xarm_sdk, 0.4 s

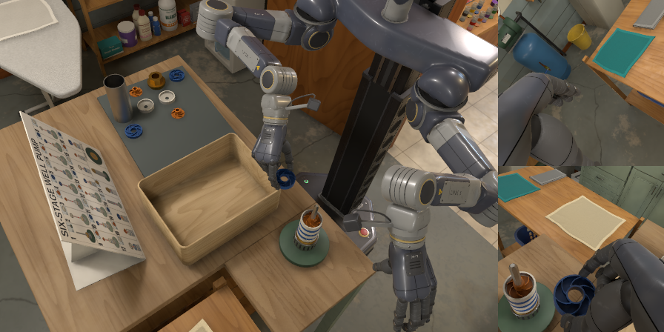R 468 75 244, -12 40 -91, 96 27 -1, 33, tips 15 14 124, 15 80 125, 7 45 63, -10 43 56, -22 42 51. L 556 438 330, -1 0 -100, -50 -87 0, 96, tips 15 12 123, 21 -106 124, 4 -106 125, -13 -107 122, -28 -104 102. Base. Camera 965 438 1126, -42 -41 -81, -74 67 5
right.set_servo_cartesian([468.4, 74.7, 244.1, -179.6, -24.9, 105.7])
right.set_gripper_position(295)
right.move_thumb(15.0, 13.9, 124.3)
right.move_index(15.1, 79.5, 125.5)
right.move_middle(6.7, 44.9, 63.2)
right.move_ring(-10.1, 43.1, 55.7)
right.move_little(-21.9, 41.6, 50.5)
left.set_servo_cartesian([556.3, 437.7, 330.3, 179.8, 0.3, -29.8])
left.set_gripper_position(850)
left.move_thumb(15.1, 12.0, 123.1)
left.move_index(21.1, -105.7, 124.2)
left.move_middle(4.0, -106.2, 125.3)
left.move_ring(-12.5, -106.9, 121.6)
left.move_little(-28.1, -104.4, 102.2)
base.move(0.0, 0.0, 0.0)

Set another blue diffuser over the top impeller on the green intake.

right.set_servo_cartesian([457.5, 165.6, 244.6, -179.9, -25.2, 109.9])
right.set_gripper_position(162)
right.move_thumb(15.7, 26.1, 123.1)
right.move_index(16.1, 67.8, 124.4)
right.move_middle(6.7, 44.4, 63.2)
right.move_ring(-10.4, 42.5, 55.8)
right.move_little(-21.3, 41.1, 50.9)
left.set_servo_cartesian([556.3, 438.2, 330.5, 179.8, 0.3, -29.8])
